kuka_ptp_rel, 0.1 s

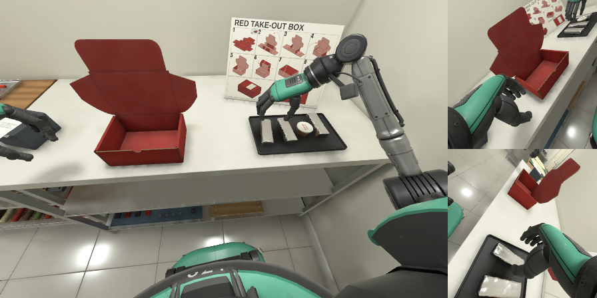R joints 35 47 -7 108 82 -94 -46, 471 -249 108, 10 -3 -99, 27 96 0, 60, tips 15 9 124, 21 84 125, 4 84 126, -12 85 121, -28 87 109. L joints 4 57 29 115 92 -87 -15, 417 348 152, -2 -23 -97, -83 55 -11, 41, tips 14 -19 125, 21 -75 126, 4 -75 125, -12 -75 122, -28 -76 109. Torso joints 245. Base. Head -11 46. Camera 131 -15 429, 59 -13 -79, -18 -98 2

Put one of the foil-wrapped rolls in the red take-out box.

R: PTP_REL {A1 -0.11, A2 -0.43, A3 -0.41, A4 -0.60, A5 -0.40, A6 0.66, A7 -0.81}
L: GRIP(40.6)
